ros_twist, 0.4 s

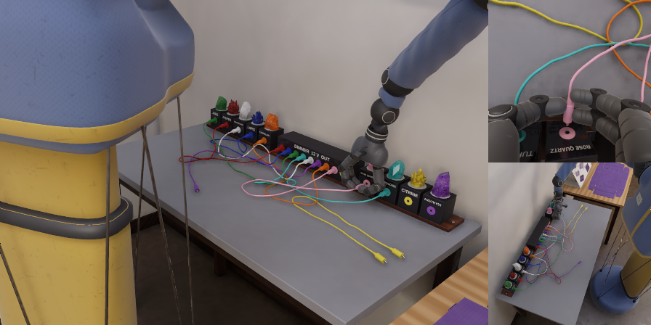R 556 -531 40, 7 19 -98, 45 87 20, 4, tips 0 -15 158, 15 9 160, -15 13 160. Base. Camera -837 -650 723, 86 30 -41, 34 -94 2

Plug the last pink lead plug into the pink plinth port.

twist: {linear: {x: 0.020, y: -0.009, z: -0.001}, angular: {x: -0.03, y: -0.08, z: 0.04}}
gripper: {position: 0.000}
thumb: {thumb_x: 0.000, thumb_y: 0.000, thumb_z: 0.000}
index: {index_x: 0.000, index_y: 0.000, index_z: 0.000}
middle: {middle_x: 0.000, middle_y: 0.000, middle_z: 0.000}
cmd_vel: {linear: {x: 0.000, y: 0.000}, angular: {z: 0.000}}
